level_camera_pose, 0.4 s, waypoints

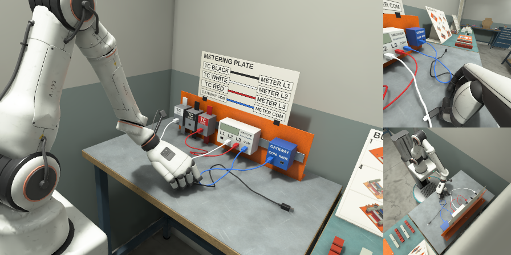R 29 593 835, 29 89 36, 78 0 -63, 7, tips 24 45 153, 25 86 154, 9 62 99, -14 57 88, -30 57 79. Base. Camera 596, 3 42 91, 100 -8 0
R507648459529589536578500437007t500500500i500500500m500500500r500500500l500500500 B500500500

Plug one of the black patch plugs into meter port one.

R506645459533589533570500429010t500498502i499503502m500500505r499500504l499498504
